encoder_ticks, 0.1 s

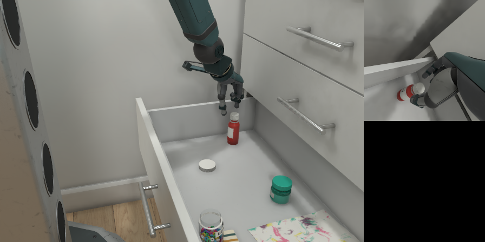R joints 62 94 56 -9 -4, 380 -580 123, -2 -4 -100, 51 -86 2, 30, tips 15 16 124, 15 78 126, 6 44 74. Torso joints 496. Camera -465 -206 554, 86 -23 -46, -26 -97 -1
2756,3117,2689,1949,2004,30,15,16,124,15,78,126,6,44,74,496

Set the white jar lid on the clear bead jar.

2748,3050,2828,1861,2034,37,15,11,124,15,82,126,6,44,74,496
